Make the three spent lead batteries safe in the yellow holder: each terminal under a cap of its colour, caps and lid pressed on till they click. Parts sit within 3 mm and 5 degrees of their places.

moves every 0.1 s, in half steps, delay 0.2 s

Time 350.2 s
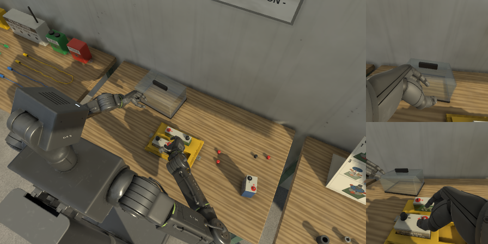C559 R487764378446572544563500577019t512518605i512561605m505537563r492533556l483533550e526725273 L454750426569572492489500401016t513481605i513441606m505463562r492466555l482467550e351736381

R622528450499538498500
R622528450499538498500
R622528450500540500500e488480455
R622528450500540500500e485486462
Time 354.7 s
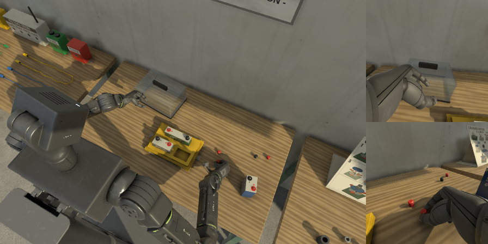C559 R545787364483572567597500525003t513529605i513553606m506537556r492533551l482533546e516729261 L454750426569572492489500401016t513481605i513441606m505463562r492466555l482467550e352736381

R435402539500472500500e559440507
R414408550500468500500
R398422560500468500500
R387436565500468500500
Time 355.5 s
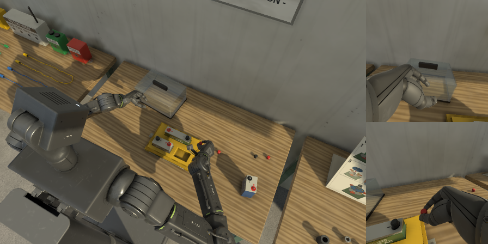C559 R520763379465573559585500552003t513529605i513553606m506537556r491534550l482534545e529719266 L454750426569572492489500401016t513481605i513441606m505463562r492466555l482467550e352736381

R378462573501466502500e489542590
R377474574500466500500e479546597
R385500569502468499500e473544591
R403536557502470499500
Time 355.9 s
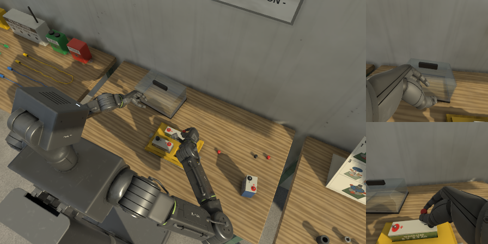C559 R500756391454573551574500567003t513529605i513553606m506537556r491534550l482534545e528725279 L454750426569572492489500401016t513481605i513441606m505463562r492466555l482467550e352736381

R432558541500474500500
R462564522501480502500
R482550509501486502500
R494530502
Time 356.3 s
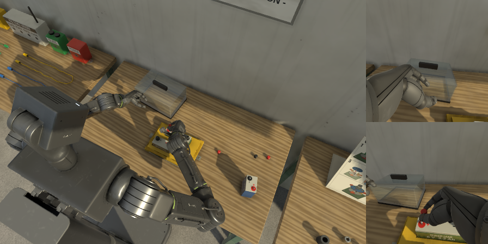C559 R485761400447573543563500578003t513529605i513553606m506537556r491534550l482534545e524731292 L454750426569572492489500401016t513481605i513441606m505463562r492466555l482467550e352736381

hold
hold
hold
hold
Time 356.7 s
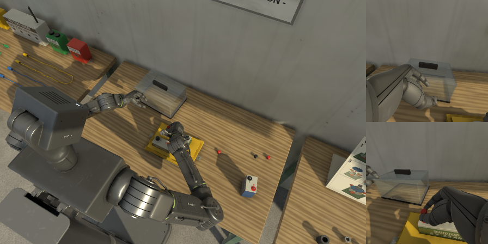C559 R484767400444572541559500581003t513529605i513553606m506537556r491534550l482534545e523732293 L454750426569572492489500401016t513481605i513441606m505463562r492466555l482467550e351736381

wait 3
R501498497
R502500499
R502502499
R502504499
R501506497
R499506498
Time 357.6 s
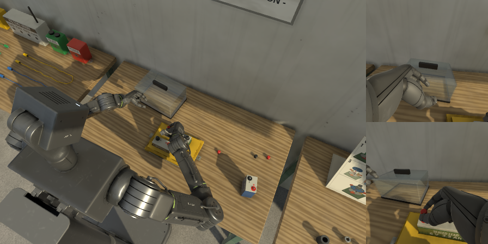C559 R484767400444572541559500581003t513529605i513553606m506537556r491534550l482534545e523732293 L454750426569572492489500401016t513481605i513441606m505463562r492466555l482467550e351736381

R499506498
R499506498
R499508498
hold
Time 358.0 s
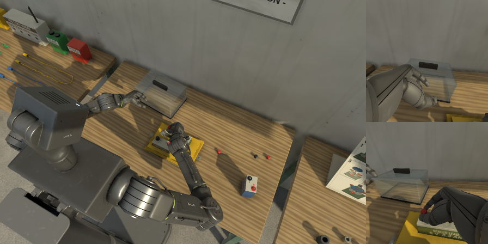C559 R485768400444572541559500581003t513529605i513553606m506537556r491534550l482534545e522733293 L454750426569572492489500401016t513481605i513441606m505463562r492466555l482467550e351736381

R499506498
hold
Rt499508498i501491498r500501499
hold
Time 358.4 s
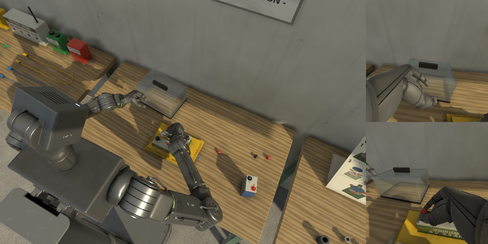C559 R484769400444572541559500581003t513529605i513553606m506537556r491534550l482534545e522733293 L454750426569572492489500401016t513481605i513441606m505463562r492466555l482467550e351736381

hold
hold
hold
hold
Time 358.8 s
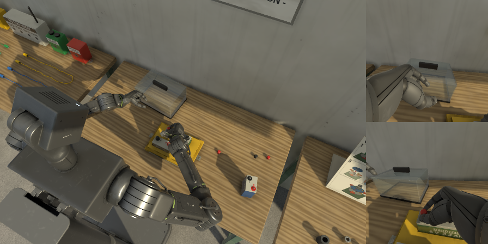C559 R484769400444572541559500581004t512528605i513552606m506537556r491535549l482534545e522733293 L454750426569572492489500401016t513481605i513441606m505463562r492466555l482467550e351736381

R501498497
hold
Rt501509497
hold
hold
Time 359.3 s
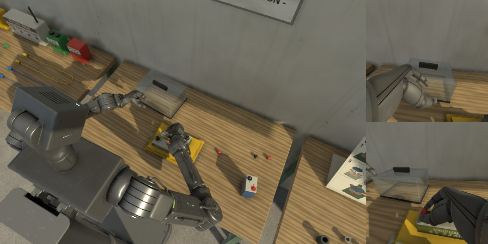C559 R485769400444572541559500581004t512528605i513552606m506537556r491535549l482534545e522733293 L454750426569572492489500401016t513481605i513441606m505463562r492466555l482467550e351736381

R501500497t501504499i501496499
Rt499500500i500499500
Rt500499500i500501500
Rt499498500i499502500
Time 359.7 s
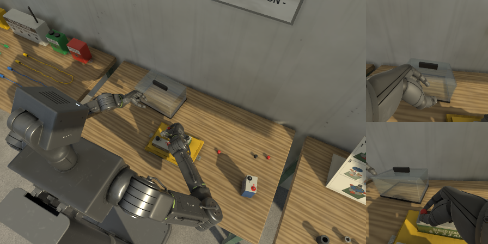C559 R485769400444572541559500581004t513528605i513553606m506537556r491535549l482534545e522733293 L454750426569572492489500401016t513481605i513441606m505463562r492466555l482467550e351736381

Rt500498500i500502500
Rt500497500i500503500
Rt500492499i500507499m500500502r500500502l500500501
Rt500493499i500504499m500499503
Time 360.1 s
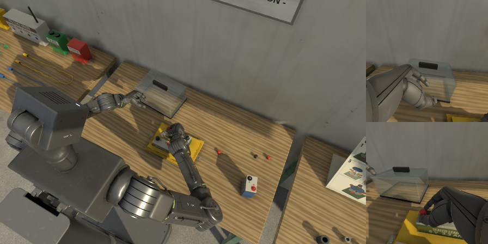C559 R485770400444572541559500581008t512526605i513555606m506537556r491535549l482534545e522733293 L454750426569572492489500401016t513481605i513441606m505463562r492466555l482467550e351736381

Rt501496499m500498504
Rm500500504r500500502l501498503
R499492498i500499500m500501504
R499484498r500500502
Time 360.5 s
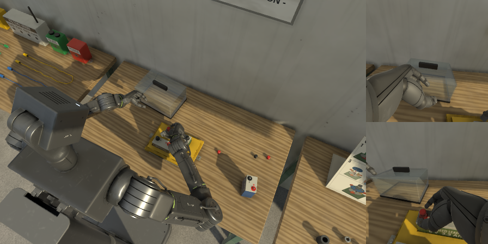C559 R485770400444572541559500581016t512519604i513560605m506535559r492535551l482534546e522733293 L454750426569572492489500401016t513481605i513441606m505463562r492466555l482467550e351736381

R498476497r500500502l500500502
R497476495
R494480490r500500502
R489486483
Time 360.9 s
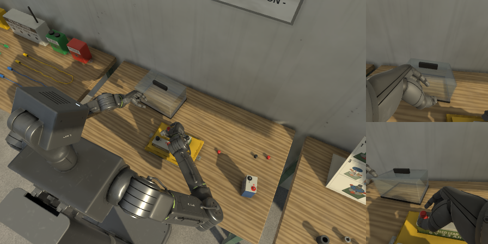C559 R485767400444572541559500581016t513520604i513559605m506537562r492534554l482532549e522733293 L454750426569572492489500401016t513481605i513441606m505463562r492466555l482467550e351736381

R486492478r500499501
R486500478
R488504484
R494508490
